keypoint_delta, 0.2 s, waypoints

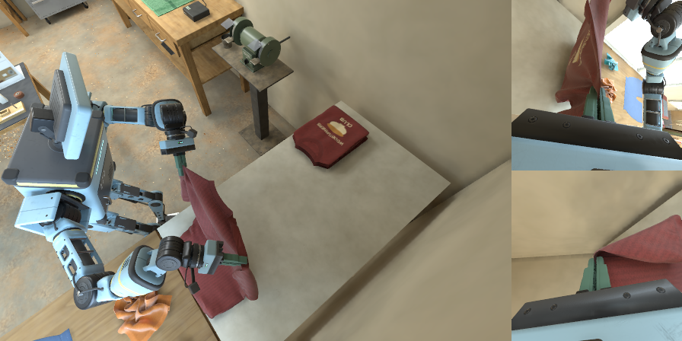R -97 788 122, 91 41 -5, -40 86 -33, 2. L -322 784 430, 9 63 -78, -67 -54 -51, 3. Base. Camera 1215, -6 88 48, 100 7 0

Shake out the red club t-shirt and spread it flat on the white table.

R518524522497506494501498496 L516525517501502503495498499 B500500500
